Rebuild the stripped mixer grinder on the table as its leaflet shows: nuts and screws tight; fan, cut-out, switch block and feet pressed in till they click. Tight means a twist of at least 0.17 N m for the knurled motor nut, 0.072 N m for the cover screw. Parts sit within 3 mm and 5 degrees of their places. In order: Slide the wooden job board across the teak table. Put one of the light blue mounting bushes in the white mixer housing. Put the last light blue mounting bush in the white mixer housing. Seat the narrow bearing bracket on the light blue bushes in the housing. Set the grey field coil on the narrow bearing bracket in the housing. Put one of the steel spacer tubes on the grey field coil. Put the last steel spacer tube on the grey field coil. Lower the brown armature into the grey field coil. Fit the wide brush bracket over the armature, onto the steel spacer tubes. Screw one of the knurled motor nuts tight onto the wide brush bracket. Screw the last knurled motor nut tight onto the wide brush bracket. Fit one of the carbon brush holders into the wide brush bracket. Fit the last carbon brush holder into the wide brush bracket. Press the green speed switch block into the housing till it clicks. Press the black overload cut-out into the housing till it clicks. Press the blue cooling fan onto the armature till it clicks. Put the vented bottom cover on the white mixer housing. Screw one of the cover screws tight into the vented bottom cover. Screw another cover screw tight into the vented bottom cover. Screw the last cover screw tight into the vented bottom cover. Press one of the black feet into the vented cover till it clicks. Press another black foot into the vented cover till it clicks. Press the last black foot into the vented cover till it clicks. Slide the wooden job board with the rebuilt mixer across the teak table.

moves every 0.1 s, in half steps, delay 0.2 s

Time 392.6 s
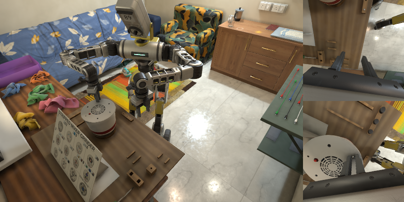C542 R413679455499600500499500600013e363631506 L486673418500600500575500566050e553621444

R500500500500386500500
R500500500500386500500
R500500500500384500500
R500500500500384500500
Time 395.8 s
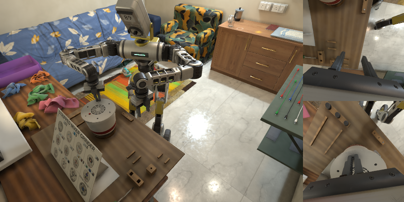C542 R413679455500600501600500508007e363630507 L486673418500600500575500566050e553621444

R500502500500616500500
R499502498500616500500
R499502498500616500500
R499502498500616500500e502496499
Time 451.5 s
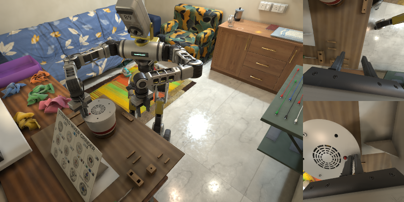C542 R402680423500600500435499424008e376632490 L486673418500600500575500566050e553620445

hold
hold
R500502500500500500510
R500502500500500500508
hold
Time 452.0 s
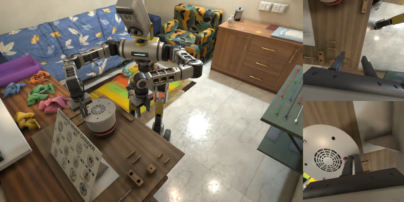C542 R402680423500600500428499430008e376632490 L486673418500600500575500566050e553620445

hold
hold
hold
R500486500
R499472506500498500504
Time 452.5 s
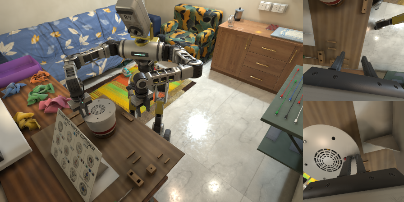C542 R402680423500600500428500430016e376632490 L486673418500600500575500566050e553620445

R496474529500494500500
R493490561500490500506
R490500587500486500500
R489500604502482499507
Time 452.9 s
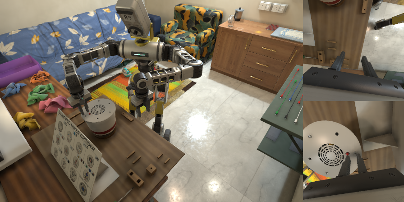C542 R402676427499600500430499428026e374631492 L486673418500600500575500566050e553620445

R488500613502482499500
R489502614502482499505
R489508614502480499500
R488516610503480501505
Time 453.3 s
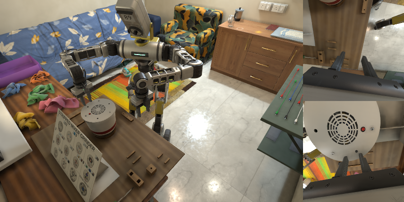C542 R399676449500600499439499420038e363632508 L486673418500600500575500566050e553620445

R488538603503482501500
R490560592502484499500
R492578581502484499500
R493588571502486499504
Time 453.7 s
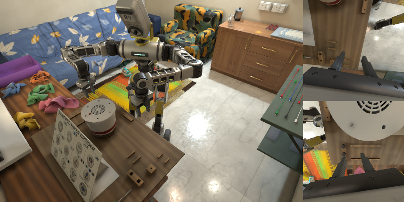C542 R397682472499600500451499413043e355634528 L486673418500600501575500566050e553620445

R493594561500488500500
R494594555500490500500
R496584547500490500500
R497568538500492500500
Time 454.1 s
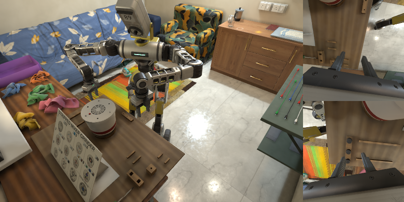C542 R395701486500600500460500409047e354637543 L486673418500600500575500566050e553620445

R497552524
R498536511
R499520503
hold
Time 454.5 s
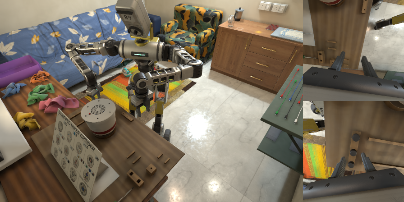C542 R394715493500600500464500407047e354638549 L486673418500600500575500566050e553620445

hold
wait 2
R499512498
R499526498502500499500
R499532498
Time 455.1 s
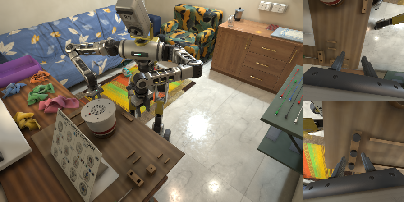C542 R395716493500600500464500407047e354639549 L486673418500600500575500566050e553620445

R500528500
R500522500
R500514500
hold
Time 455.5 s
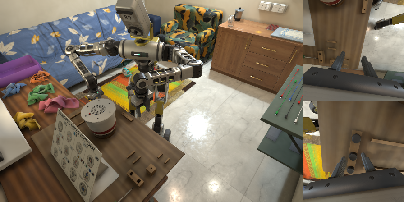C542 R394723493500600501464501407047e354641547 L486673418500600500575500566050e553620445

R500502500
hold
hold
R500500500498500501460
R501500502498498501460
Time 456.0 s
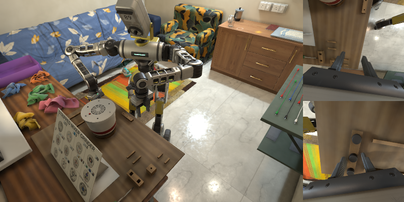C542 R394724493500600501464501407047e354642546 L486673418500600500575500566050e553620445

R501500502500500500465
R500500500500500500500
hold
hold
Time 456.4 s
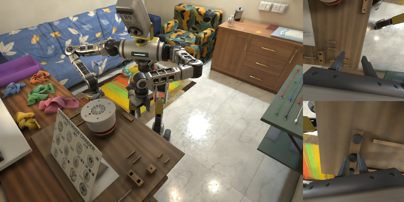C542 R394724493500600500464500407024e354641547 L486673418500600500575500566050e553620445

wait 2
R500488500
R501474497
R504456488
R509444477e497486488
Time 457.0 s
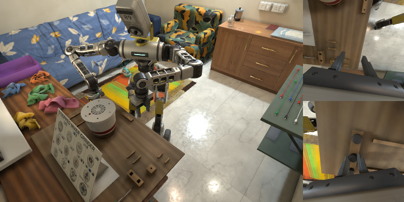C542 R394722493500600500464500407024e354641547 L486673418500600500575500566050e553620445

R512428465
R515414458
R517410457
R515408455
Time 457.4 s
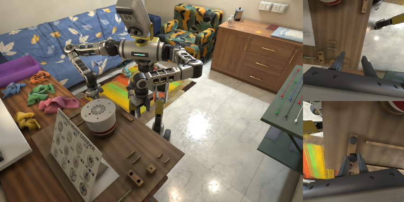C542 R396711488500600499464499407024e354639545 L486673418500600500575500566050e553621445

R516410453
R517412450
R520420440500498500500e508478431
R523428431e516474421 Le500500500
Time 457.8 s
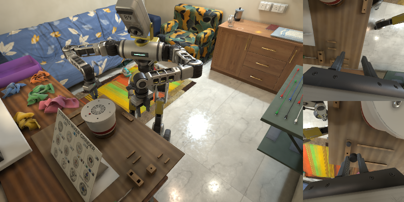C542 R399691479500600500464500407024e354636535 L486673418500600500575500566050e553620445

R528444420e525480413
R529462412e530484414
R532480405
R534492404
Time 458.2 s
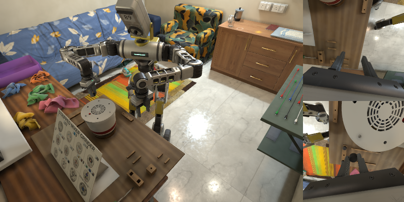C542 R404676465500600500465500406024e358632519 L486673418500600500575500566050e553621445

R534500401498498501500
R533502402
R531504401
R533504402
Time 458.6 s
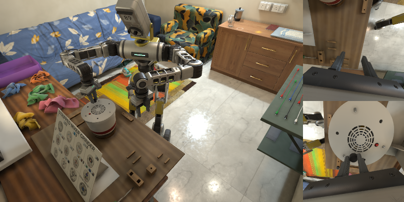C542 R411673444500600500466500406024e368630500 L486673418500600500575500566050e552621445

R529504415
R521504432
R514510454
R507514471
